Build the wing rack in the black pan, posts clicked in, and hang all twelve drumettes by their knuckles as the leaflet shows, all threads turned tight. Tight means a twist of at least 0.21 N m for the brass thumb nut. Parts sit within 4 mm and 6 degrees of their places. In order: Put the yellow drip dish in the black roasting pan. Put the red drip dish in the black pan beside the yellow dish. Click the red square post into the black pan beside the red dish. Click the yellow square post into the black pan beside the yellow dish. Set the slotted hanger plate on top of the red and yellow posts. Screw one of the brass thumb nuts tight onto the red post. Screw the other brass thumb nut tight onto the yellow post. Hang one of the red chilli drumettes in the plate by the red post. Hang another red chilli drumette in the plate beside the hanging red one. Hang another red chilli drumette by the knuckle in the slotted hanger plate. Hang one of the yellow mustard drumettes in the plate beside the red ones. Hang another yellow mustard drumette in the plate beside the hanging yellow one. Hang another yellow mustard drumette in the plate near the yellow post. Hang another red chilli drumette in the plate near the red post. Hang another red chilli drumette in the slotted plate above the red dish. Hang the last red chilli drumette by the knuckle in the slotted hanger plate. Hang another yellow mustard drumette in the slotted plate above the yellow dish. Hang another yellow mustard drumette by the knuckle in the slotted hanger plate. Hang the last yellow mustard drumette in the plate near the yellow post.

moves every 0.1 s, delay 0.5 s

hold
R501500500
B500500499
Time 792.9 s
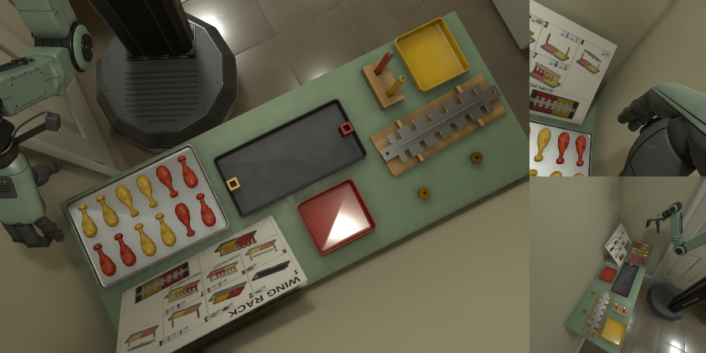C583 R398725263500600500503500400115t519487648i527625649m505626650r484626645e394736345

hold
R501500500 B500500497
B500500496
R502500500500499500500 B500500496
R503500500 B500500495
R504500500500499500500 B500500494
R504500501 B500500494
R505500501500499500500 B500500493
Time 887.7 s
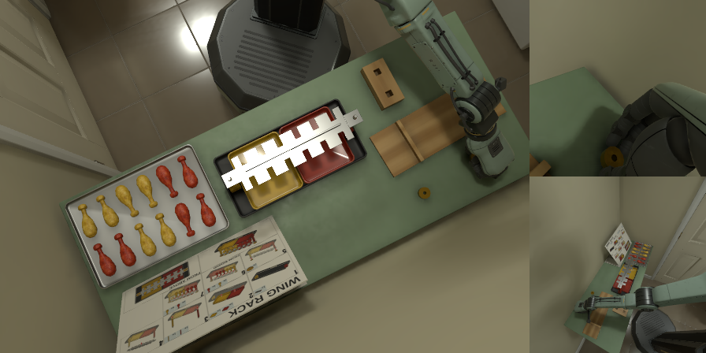C583 R632795295500600500567500426024t520534649i531577650m508577650r487548580e554697367

R500481500t501507499m500495499r500500496
R500479500t501508498i499496499m500495498r500500497
R500483500m500495498r500501497
R500489500t500510497i499495499r500501497
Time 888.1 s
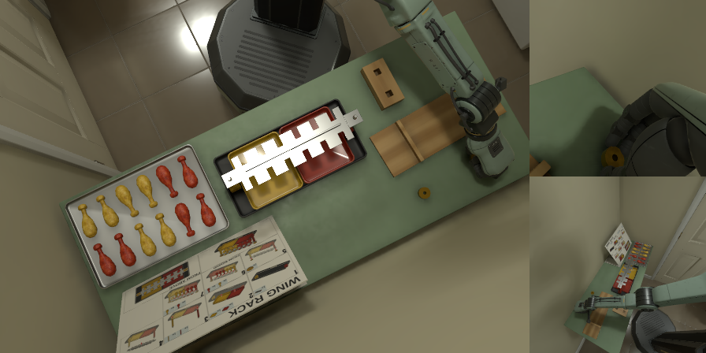C583 R632795295500600500567500426022t520536648i531577650m508577650r487548578e554697368

Rt500511497m500494498r500501497
Rr500501497
hold
Rr500501498
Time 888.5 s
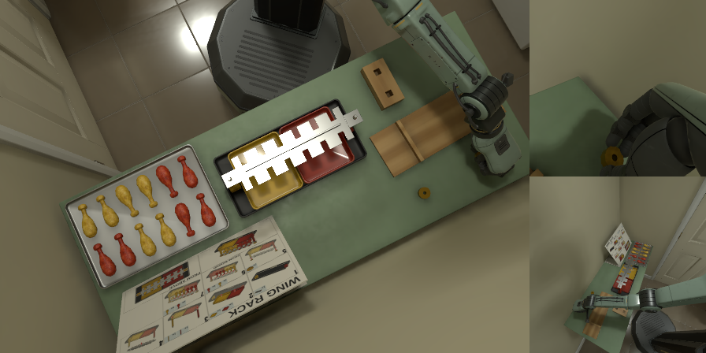C583 R632787295500600500567500426022t520536649i531577650m508576650r487548573e551702371

R495498500500499501500
R487495501500497501500
R476491502500494501500
R464488503501491501500
R456484504501488501500
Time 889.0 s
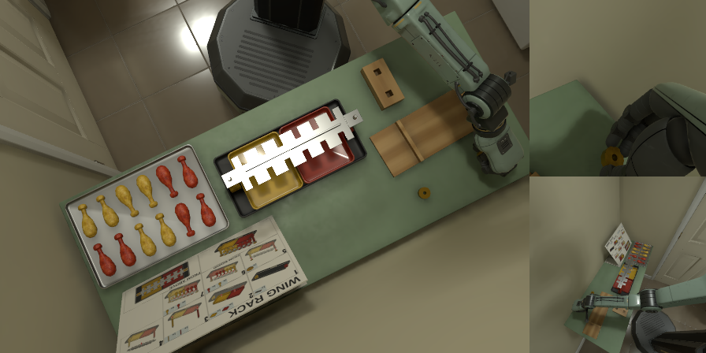C583 R633785295500600500567500426021t520536649i530577650m508576650r487550569e550703372

R451480506501486501500
R447477507502484502500
R446474509502482502500
R446470512502480501500
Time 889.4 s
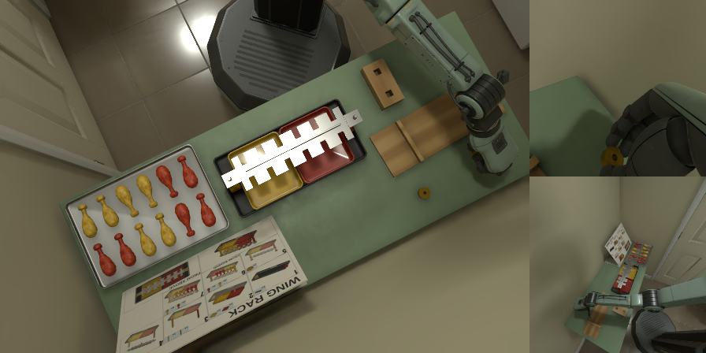C583 R627783295499600500570501429021t520536649i530577650m508576650r487551568e545707374

R446468515502480501500
R447468516501479501500
R446470516501479500500
R445472515502480499500
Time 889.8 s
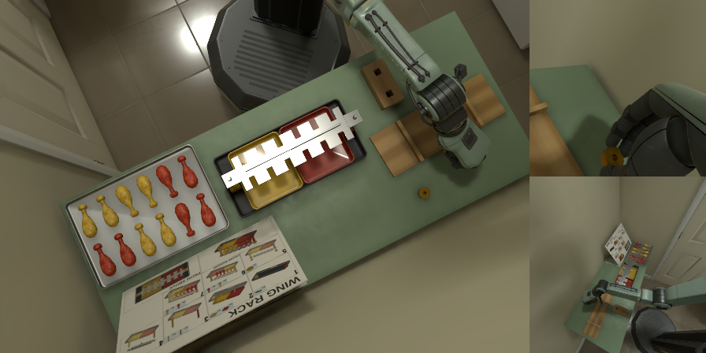C583 R606775298497600501583503445021t520536649i530577650m508576650r487551568e530715380

R444476515502481499500
R446480513501483499500
R456486510501486500500
R468493508501490500500
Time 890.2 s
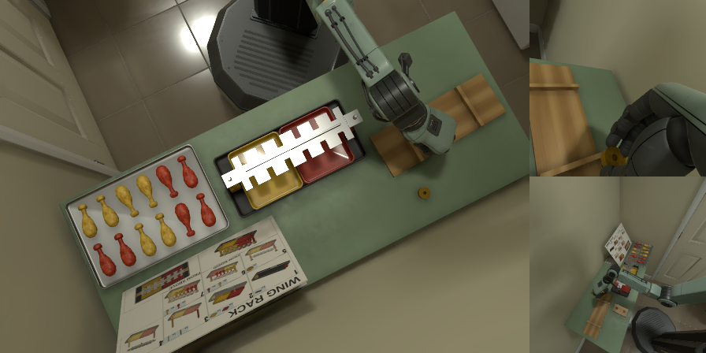C583 R583761304497600500596503472021t520536649i530577650m508576650r487551568e519719384

R482503504501494500500
R493512501
R499510500
Rt499510497m499493497r500501499
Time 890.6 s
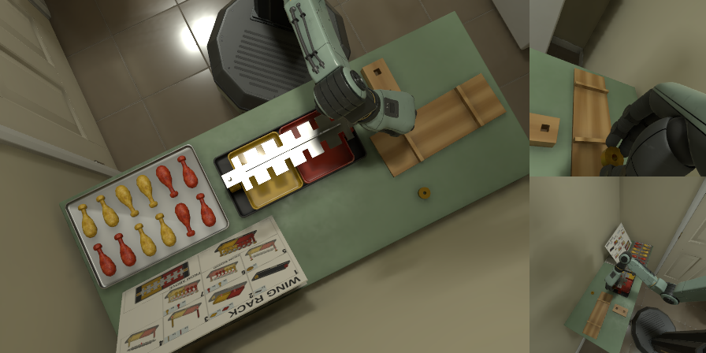C583 R559750310500600499600500500021t520536649i530577650m508576650r487551568e511720385

R500500500500500501500
hold
hold
R500502501
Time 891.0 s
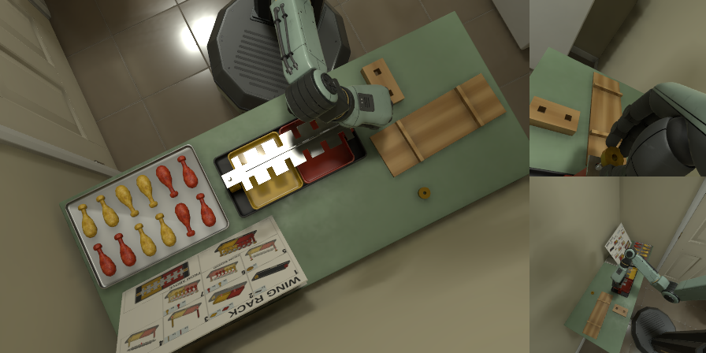C583 R550751312501600499599499510021t520536649i530577650m508576650r487551568e509720385

R499505501
R499506501
R500506500
R500506500
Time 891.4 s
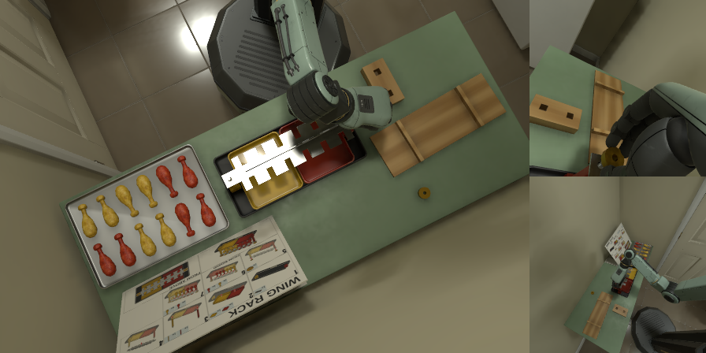C583 R550752312500600500599500510021t520536649i530576650m508576649r486552567e509720385

R500505500
hold
hold
hold
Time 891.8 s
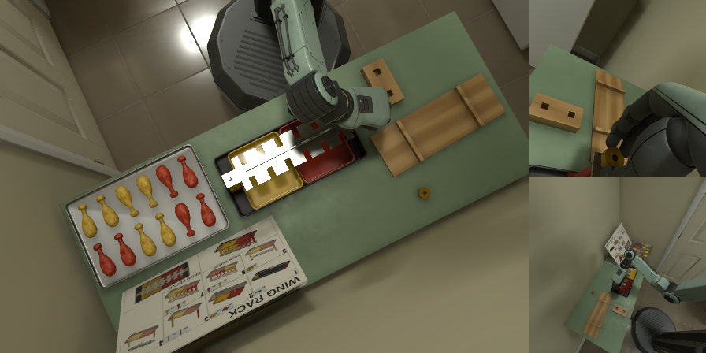C583 R549753313500600500599501510021t520536649i530576650m508576649r486552567e509720386

R499499500500505500500
R499499500500512500500
R499499500500521500500
R499499501500527500500
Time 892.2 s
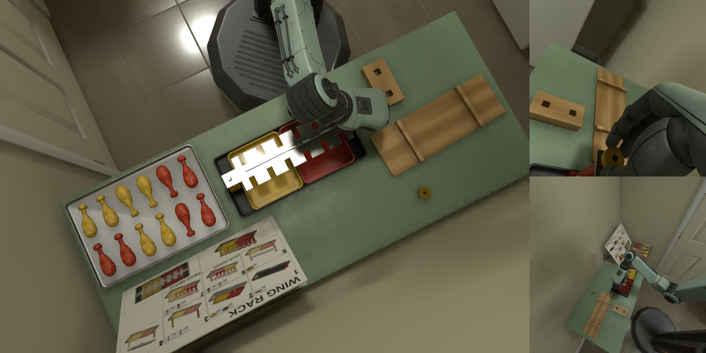C583 R549756313499600500599501510021t520535649i530576650m508575649r486552567e509721387

R499500501500532500500
R499500501499535500500
R499499501499536500500
R500500501499536500500
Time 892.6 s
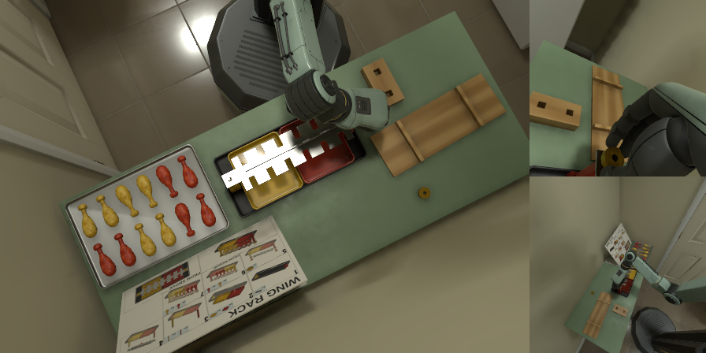C583 R549756313500600500600500501021t519535649i530576650m508576649r486552567e508721389

R500500501500535500500
R500499501500533500500
R500500501499531500500t501510498
R500500501499530501500
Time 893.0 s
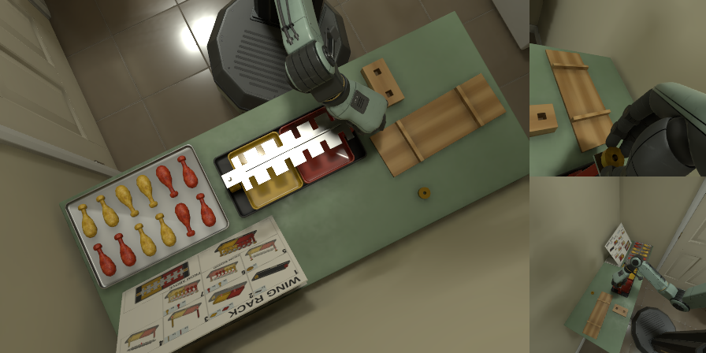C583 R549756313500600500590500456021t519536648i530576650m508576649r487552567e507724402

R500499501500530501500
R500500501500530500500
R500500501500530500500
R500500501500532500500
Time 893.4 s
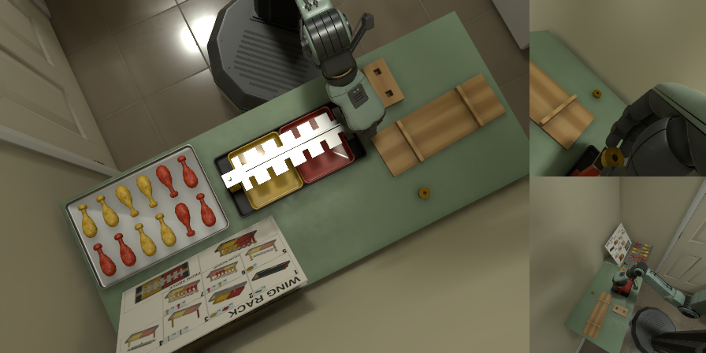C583 R549756313500600501555500417021t519536648i530576650m508576649r486552567e505725413

R501500501500534500500
R501500501500535501500
R501500500501535501500
R501499500501533500500
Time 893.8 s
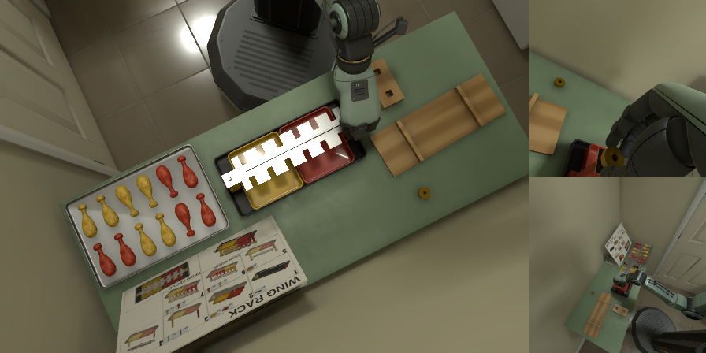C583 R550756313500600500512500401021t520536649i530576650m508576649r487552567e505725416

R501499501500529500500
R501499501500518500500
hold
R500499501501501500500
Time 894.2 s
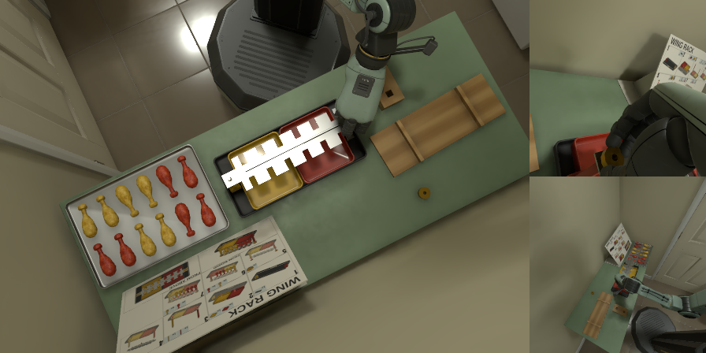C583 R550756313500600499462499407021t520536649i530577650m508576649r487552567e509725410

hold
R500500501500500500500
hold
R500499501
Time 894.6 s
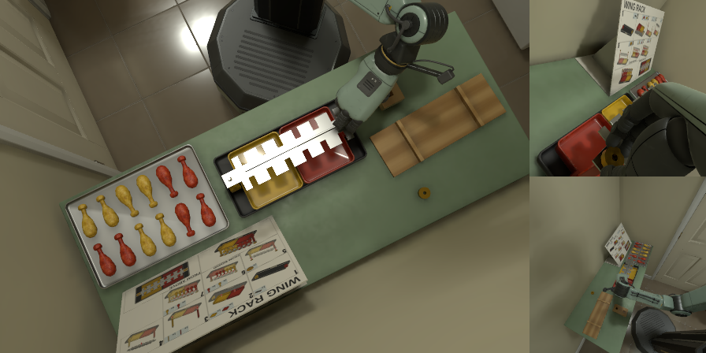C583 R550756313500600499428499430021t520536649i530577650m508576649r487552567e517723402

hold
Rt500509498
R500500500500498500500t500504499i500498499m500497499
R500500500501496500500t501500500i500501500m500500501
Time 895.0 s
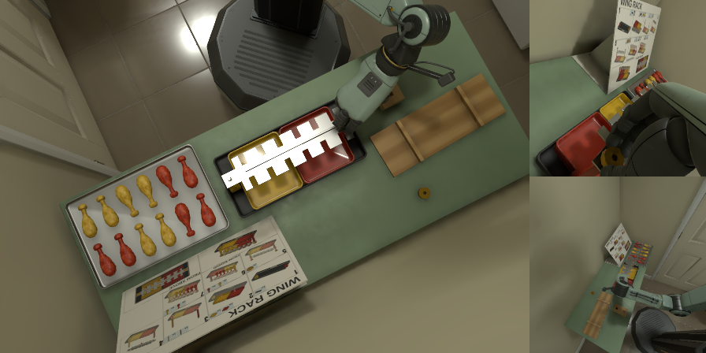C583 R550756313500600499427499432021t520536649i530577650m508576649r486552567e517723401

R500499501501489500500t500499500m500501500
R500500501500480500500i500501500
R500500500500471499500t499499500m500501499
R499500500500465499500t500498500i500501500m500502500
R499500500499464499500t500497500i500503500m500503500
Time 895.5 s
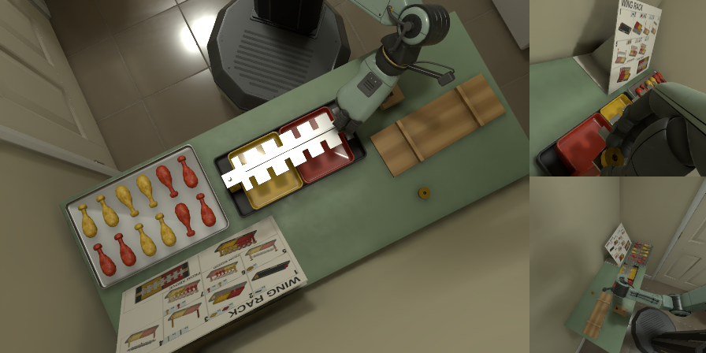C583 R550756313500600499428499430022t520535649i531577650m508576650r487552567e517723401

R500500500499466500500
R500500500500467500500i500501500m500501500r500499502
R499500500500468499500r500497507
R499500500500470499500t499500500i500499500r500497509
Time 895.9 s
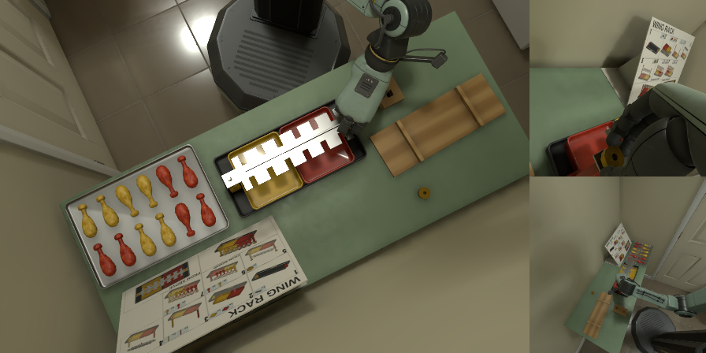C583 R550756313500600501456501410026t520534649i531579650m508578650r487552567e512724407

R499499499499470499500r500498508
R499499499499470499500r500500506
R499500500500470500500
R500500499500468500500
